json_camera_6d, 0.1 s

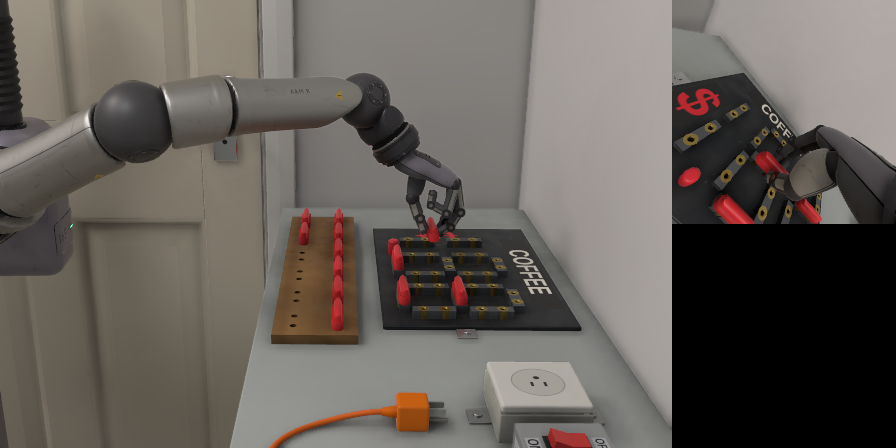R 133 3 1117, 1 94 33, 100 0 -2, 9, tips 13 28 104, 20 49 105, 6 49 105, -8 36 47. Base. Camera 426, 0 -94 -33
{"arm": {"position": [0.133, 0.003, 1.117], "rotation": [0.014, -0.329, 0.944, 1.000, -0.001, -0.015], "gripper": 0.009, "thumb": [0.013, 0.028, 0.104], "index": [0.020, 0.049, 0.105], "middle": [0.006, 0.049, 0.105], "ring": [-0.008, 0.036, 0.047]}, "base": [0.000, 0.000, 0.000]}

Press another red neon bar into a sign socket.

{"arm": {"position": [0.157, 0.022, 1.119], "rotation": [0.014, -0.329, 0.944, 1.000, -0.009, -0.018], "gripper": 0.000, "thumb": [0.015, 0.046, 0.097], "index": [0.018, 0.039, 0.101], "middle": [0.005, 0.040, 0.101], "ring": [-0.008, 0.036, 0.047]}, "base": [0.000, 0.000, 0.000]}
